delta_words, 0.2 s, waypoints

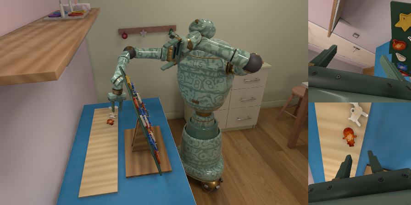R -281 747 1244, -14 99 -7, 83 16 53, 40. L 36 300 931, -72 16 -67, -11 94 33, 110. Base. Camera 862, -2 49 87, 100 4 0

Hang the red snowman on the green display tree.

R left 32 down 28 near 10 tipaway 2 cw 1 tipright 4 L right 0 open 1 B500500500
